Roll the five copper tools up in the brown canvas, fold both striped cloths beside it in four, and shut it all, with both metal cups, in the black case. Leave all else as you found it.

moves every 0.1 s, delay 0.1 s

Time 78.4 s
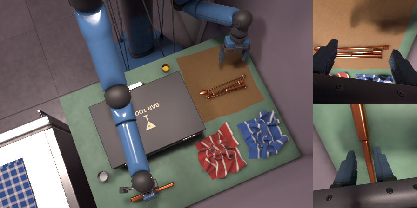C578 R494824225509597477467524591032e466758314 L588813371503594465600500509094e530793436

R503517497
R501513498
R501508498
R501506498
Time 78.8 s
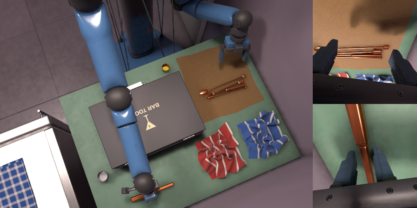C578 R495831224509597477467524591032e467754311 L588813371503594465600500509094e530793436

R501505498
hold
R500501500
hold
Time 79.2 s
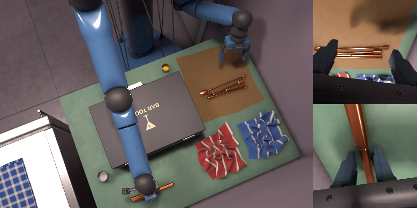C578 R495832223508597477467524591032e468751310 L588813371503594465600500509094e530793436

R500501500500501500468
hold
hold
hold
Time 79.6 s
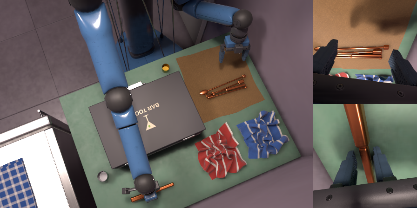C578 R495832223508597477467524591021e468751310 L588813371503594465600500509094e530793436

hold
hold
hold
hold
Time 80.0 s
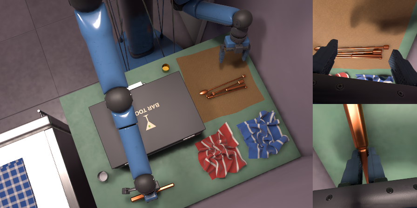C578 R495832223508597477467524591016e468751310 L588813371503594465600500509094e530793436

R500488500
R501476501
R506470504500499500500
R513470509500498500500
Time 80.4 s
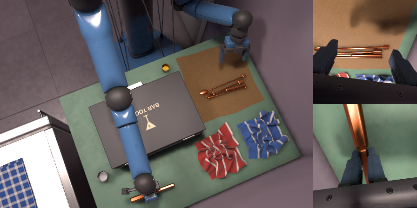C578 R496824224508597477467524591016e467756313 L588813371503594465600500509094e530794436

R516471510
R516471510499499500500
R516471509499498500500
R516472510
